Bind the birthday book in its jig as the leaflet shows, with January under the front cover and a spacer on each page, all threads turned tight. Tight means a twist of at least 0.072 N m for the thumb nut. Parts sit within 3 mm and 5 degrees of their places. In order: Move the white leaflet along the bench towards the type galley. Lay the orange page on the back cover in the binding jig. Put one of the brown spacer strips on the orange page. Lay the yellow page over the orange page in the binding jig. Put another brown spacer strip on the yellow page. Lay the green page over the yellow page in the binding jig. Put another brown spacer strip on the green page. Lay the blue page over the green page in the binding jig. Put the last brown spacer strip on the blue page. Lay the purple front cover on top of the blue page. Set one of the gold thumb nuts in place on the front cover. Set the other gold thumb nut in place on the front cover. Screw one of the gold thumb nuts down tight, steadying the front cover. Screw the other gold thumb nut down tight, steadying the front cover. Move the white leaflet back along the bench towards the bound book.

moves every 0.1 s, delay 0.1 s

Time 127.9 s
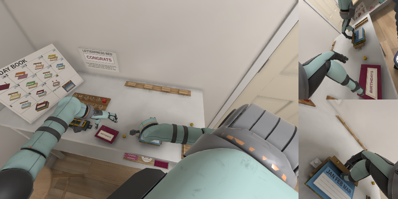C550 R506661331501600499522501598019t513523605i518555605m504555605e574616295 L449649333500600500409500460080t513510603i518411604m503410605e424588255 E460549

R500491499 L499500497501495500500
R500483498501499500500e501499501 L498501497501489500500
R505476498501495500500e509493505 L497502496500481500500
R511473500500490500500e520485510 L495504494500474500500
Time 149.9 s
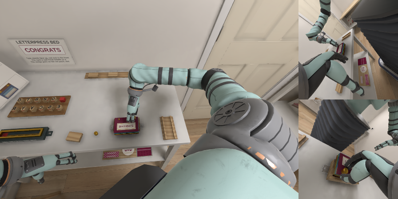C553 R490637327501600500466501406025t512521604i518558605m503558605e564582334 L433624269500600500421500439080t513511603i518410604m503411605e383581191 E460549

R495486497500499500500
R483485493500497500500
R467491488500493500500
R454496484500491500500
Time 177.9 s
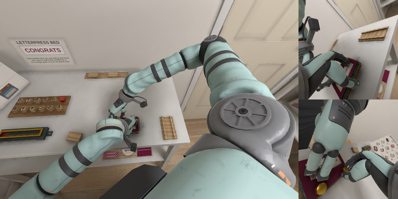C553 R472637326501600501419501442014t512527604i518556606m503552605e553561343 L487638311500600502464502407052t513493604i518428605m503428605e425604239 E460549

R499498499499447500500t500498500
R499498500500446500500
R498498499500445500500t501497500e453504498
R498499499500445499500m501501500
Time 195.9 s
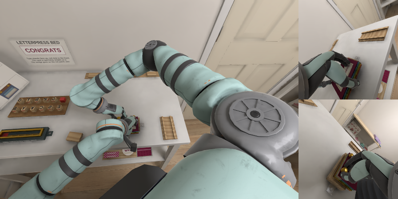C553 R471638326500600500600500502016t513525604i518555605m503552605e510560337 L487638311500600502464502407052t513493604i518429605m503427605e425604239 E460549

R501499501500544500500t502523492i499484495m500495497
R501499501500553500500t500503500i500497500m500498500
R501499501500555500500t501506498i500497499m500498500 Lm500500501
R502499500500555500500t504519492i500488495m501495498
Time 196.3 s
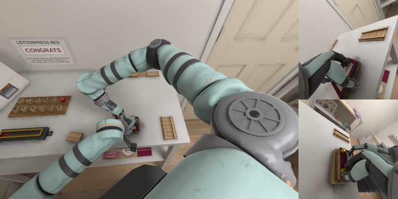C553 R472638326500600500575500434011t512528604i518553605m503550605e516560339 L488638311500600502464502407052t513493604i518429605m503427605e425604239 E460549

R502499500500555500500t506532483i499479490m501490495e533499511
R502499500500555501500t506530485i499481492
R503499500500554501500t506529485i498481492m500490496
R503501499499555500500t506524488i497485493e543496506
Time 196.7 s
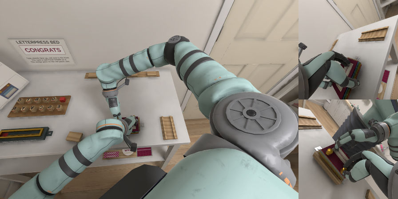C553 R472637326500600501501501400001t511534602i520547603m504548604e532559344 L488638311500600502464502407052t513493604i518429605m503427605e425604239 E460549

R503502499499555500500t505521490i496488495m500492497
R503503499500555500500t504517492i497490496m501495498
R503503499500551500500t503512495i499492497m501497499e528483501
R502503499499537500500t502508497i500495498m501499499 Lm501500502
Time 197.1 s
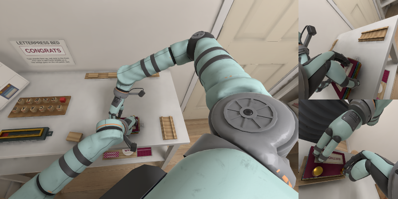C553 R472637327500600501428500431000t512534602i517549603m503546604e547553345 L487639311500600502464502407052t513493604i518429605m503427605e425604239 E460549

R502503498500522500500t502505498i500497499m501500499
R502503498500516500500t501503499i500498500m501501500
R501503498500515499500t501502500i500499500 Lm500500502
R501503499500514499500t502505499i499497500m500499500
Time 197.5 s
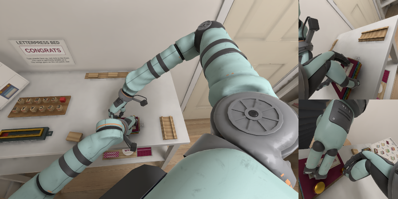C553 R472637327500600500410500456002t512534602i518549604m503547604e547546345 L487638311500600502464502407052t513493604i518429605m504428605e425604239 E460549

R501504499500514500500t502508497i499495498m500498499e479479500
R502504495499513499500e495495500
R502503497500510499500t502506498i499496499m501499500e510513500 Lm500500502
R502503499t502499500i500500501m500503500
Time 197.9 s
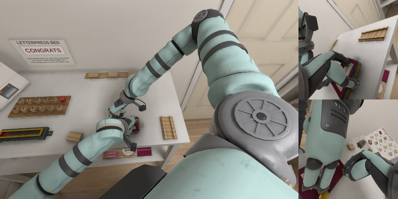C553 R472637326500600500404500474001t512534602i518549603m503547604e546543345 L487639311500600502464502407052t513493604i518429605m504429605e425604239 E460549

R501504496499495500500t501491502i500505502m500508502
R499506493499487500500t500488502i500506501m500509501e437458493
R500503500501483500500t501487503i500508502m500509502e426455485
R501502505502482499500t503488503m501504501e453477487 Lm500497502
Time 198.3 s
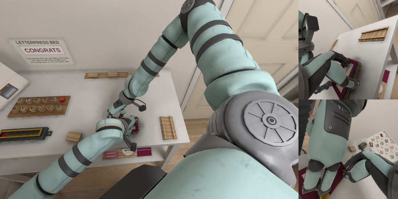C553 R472636325499600499408499460013t512529602i518555605m503555605e527529342 L487638311500600502464502407052t513493604i518429605m503429605e425604239 E460549

R501502502501481499500t502488503i500502500e478496494
R502500500500480500500t501497501m500499500e487500497
R501499500500471500500t500502500i500499500e483502496 Le500501501
R500499500501457500500e474506492
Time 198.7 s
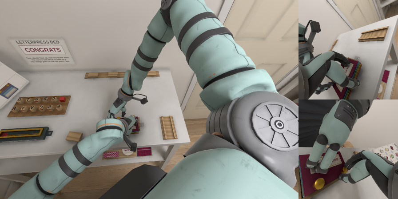C553 R472637326499600499428499431024t513520605i518557605m503556606e519528339 L487638311500600502464502407051t513493604i518429605m503429605e425604239 E460549

R500499499501448499500e475511493
R500499499501445499500e480519496 Lm500496502
R500500500500445499500e484523497
R500499501500445500500e484523496
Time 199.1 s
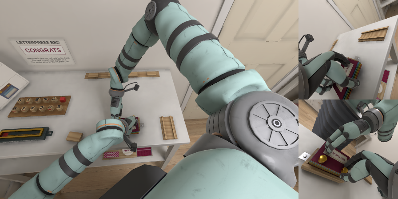C553 R472637326500600499500499400022t513522605i518556606m503556606e510535337 L488638311500600502464502407052t513493604i518429605m503428605e425604239 E460549

R500499500501445500500e484522495
R499499499501445500500t500502500i500499500m500498500
R499499499500460500500t500505500i500496500m500496500e480506489
R499499499500483500500t501512497i500492498m501496499 Lm500496502
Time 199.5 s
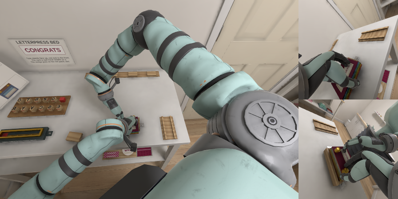C553 R472637327500600500567500426019t513524605i518555606m503555606e503541334 L488638311500600502464502407052t513493604i518429605m503428605e425604239 E460549

R500500499500511500500t500504500i500497500e512507507
R501499500500537501500t500508497i500494498m500496498
R502499500500550501500t501516494i499488496m500493498
R502499500500554500500t503524489i499483493m500491497
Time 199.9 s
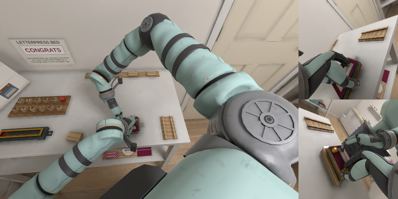C553 R472638326500600501531501405010t513529604i518552605m503552605e513543339 L487638311500600502464502407052t513493604i518429605m504428605e425604239 E460549

R501499500499555500500t503522491 Lm500496502
R500499499499555501500m501491496
R500498499500556501500t502519492i498486494
R500498499500555501500t502517493i497488495
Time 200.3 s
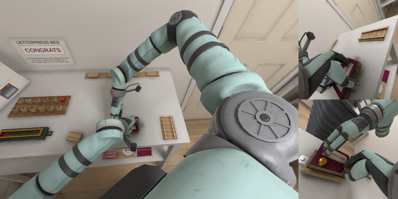C553 R472638326501600500450501414008t513531603i520550605m504552605e531541344 L487638311500600502464502407052t513493604i518429605m503428605e425604239 E460549

R499499499500555501500t502515494i497489496m500493497
R499499499499555501500t501513495i498490497 Lm500495502
R499499500500540501500t501513496i499491497
R500499501500518500500t501512496m500495498
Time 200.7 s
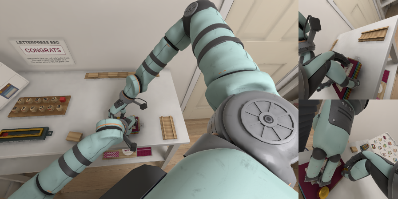C553 R472638326500600500404500471009t514530604i518551605m503552605e536535344 L487638311500600502464502407052t513493604i518429605m503428605e425604239 E460549

Rt500511496i499492497 Lm500496502
Rt500509496i499493497
Rt500508497i499494498m501496498
Rt500504499i500497499m500498499
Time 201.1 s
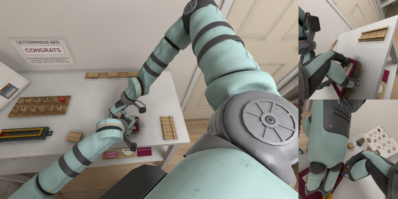C553 R473637326500600499403500475009t514530604i518551605m503552605e536535344 L487638311500600502464502407052t513493604i518429605m504427605e425604239 E460549

R500499500501498500500t500500501i500500501m500501500
R500499500501484500500t500499500i500501500
R499499500500462500500t500499500i500501500m500502500
R499499501500449500500t500498500i500502500m500502500e494518502 Lm500497502
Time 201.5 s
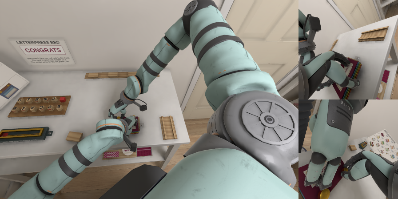C553 R472637326500600500414500449013t514527604i518552605m503553605e537537345 L487638311500600502464502407052t513493604i518429605m503427605e425604239 E460549

R500499502500445500500t500498500i500504500m500504500
R499499501500445500500t500497500m500502500 L499506499
R499499500500445500500
R499499499500445500500t500498500e454505489
